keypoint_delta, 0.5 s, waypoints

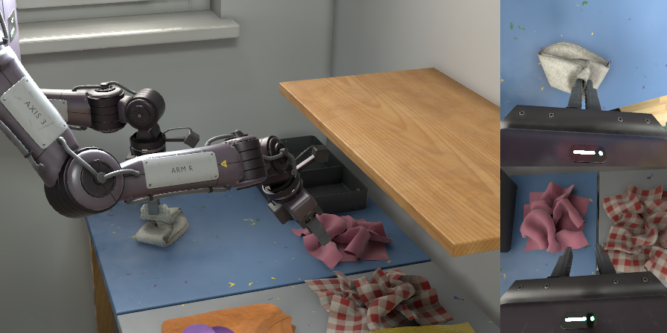R 133 759 1357, 50 83 24, 40 2 -92, 38. L -186 779 1489, 5 100 -3, -8 -3 -100, 5. Base. Camera 845, 0 42 91, 100 -1 0

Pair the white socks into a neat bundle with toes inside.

R500500500 L496520464489501486501500523 B500500500
